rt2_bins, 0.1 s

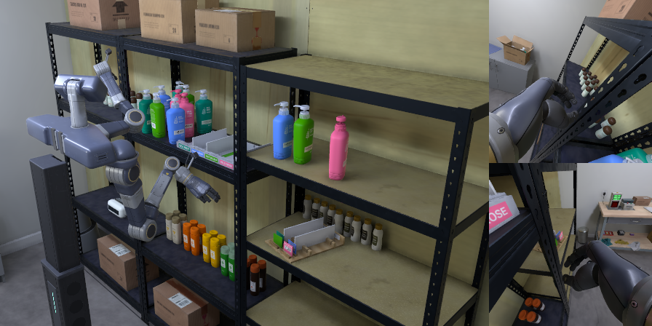R 494 -255 197, 61 -15 -78, -16 -98 7, 13, tips 15 33 125, 23 61 126, 6 61 125, -10 40 66, -22 39 59. L 501 551 607, 83 27 -48, 32 -95 1, 12, tips 15 -33 124, 24 -61 126, 6 -60 125, -9 -40 65, -21 -39 59. Base. Camera -778 -1760 1139, 65 67 -37, 72 -69 0

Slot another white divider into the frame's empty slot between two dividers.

0 124 127 111 131 133 124 219 128 128 128 128 128 128 128 128 128 128 128 128 128 128 128 128 128 128 128 128 128 222 128 128 128 128 128 128 128 128 128 128 128 128 128 128 128 128 128 128
